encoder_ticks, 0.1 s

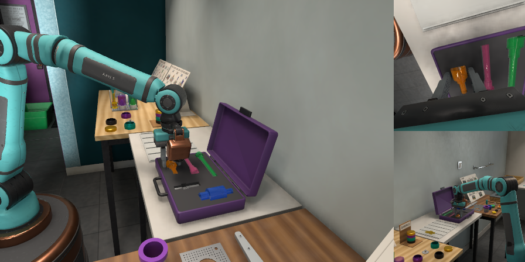R joints 53 12 97 0 71 61, 489 -562 48, 0 0 -100, 92 -40 0, 42. Camera 43 -1137 452, 65 67 -37, 72 -69 4
2648,2187,3150,2050,2854,2739,42

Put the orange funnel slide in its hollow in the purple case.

2648,2187,3147,2050,2857,2739,47
